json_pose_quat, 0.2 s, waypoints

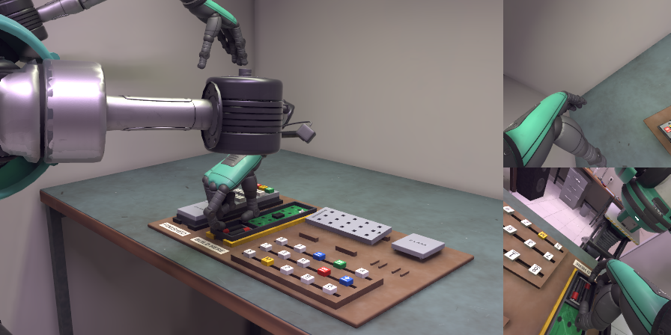R 497 -120 22, -3 0 -100, -100 4 3, 25, tips 16 19 107, 17 73 109, 6 45 64, -10 41 58, -22 41 52. L 701 126 280, 0 0 -100, -100 0 0, 96, tips 15 12 123, 21 -106 124, 4 -106 125, -13 -107 122, -28 -104 102. Base. Camera -118 -800 378, 67 69 -26, 71 -70 -1
{"right": {"position": [0.497, -0.120, 0.022], "rotation": [0.009, 0.694, -0.720, -0.011], "gripper": 0.025, "thumb": [0.016, 0.019, 0.107], "index": [0.017, 0.073, 0.109], "middle": [0.006, 0.045, 0.064], "ring": [-0.010, 0.041, 0.058], "little": [-0.022, 0.041, 0.052]}, "left": {"position": [0.701, 0.126, 0.280], "rotation": [0.000, 0.707, -0.707, 0.000], "gripper": 0.096, "thumb": [0.015, 0.012, 0.123], "index": [0.021, -0.106, 0.124], "middle": [0.004, -0.106, 0.125], "ring": [-0.013, -0.107, 0.122], "little": [-0.028, -0.104, 0.102]}, "base": [0.000, 0.000, 0.000]}

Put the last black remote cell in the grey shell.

{"right": {"position": [0.497, -0.121, 0.036], "gripper": 0.030, "thumb": [0.015, 0.015, 0.107], "index": [0.016, 0.078, 0.108], "middle": [0.006, 0.044, 0.068], "ring": [-0.010, 0.040, 0.060], "little": [-0.021, 0.040, 0.054]}}
